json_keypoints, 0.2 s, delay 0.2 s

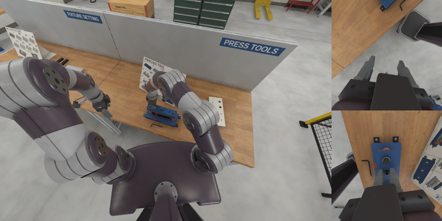R 476 44 141, 0 0 -100, 96 -27 0, 20. L 359 298 313, 1 0 -100, -96 -28 -1, 66. Base. Camera 9 -4 866, 50 -5 -86, -9 -100 0
{"right": {"points": [476.2, 43.4, 261.1, 457.2, 49.3, 141.1, 495.5, 38.5, 141.1]}, "left": {"points": [358.0, 297.8, 433.3, 317.6, 285.8, 313.0, 400.1, 310.0, 313.6]}, "base": [0.0, 0.0, 0.000]}

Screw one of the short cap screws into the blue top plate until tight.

{"right": {"points": [475.8, 44.0, 261.0, 456.9, 39.9, 141.0, 495.8, 48.1, 141.1]}, "left": {"points": [357.8, 297.8, 433.3, 317.5, 285.9, 313.0, 400.0, 310.2, 313.6]}, "base": [0.0, 0.1, 0.000]}
